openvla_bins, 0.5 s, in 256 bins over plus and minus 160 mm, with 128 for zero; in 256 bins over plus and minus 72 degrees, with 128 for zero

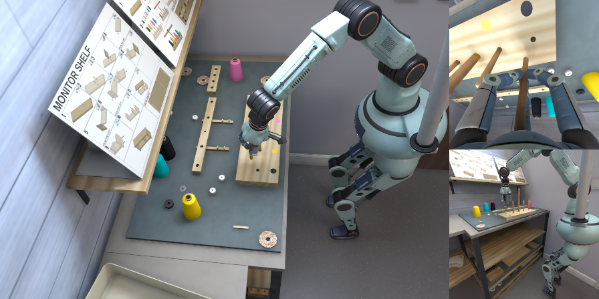R 92 -6 1332, -8 50 86, -82 46 -34, 6, tips 0 -10 147, 9 6 146, -10 6 146. Base. Camera 2053, -8 -61 -79

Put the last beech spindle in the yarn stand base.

137 149 128 128 124 127 0 128 128 128 128 128 128 128 128 128 128 128 128
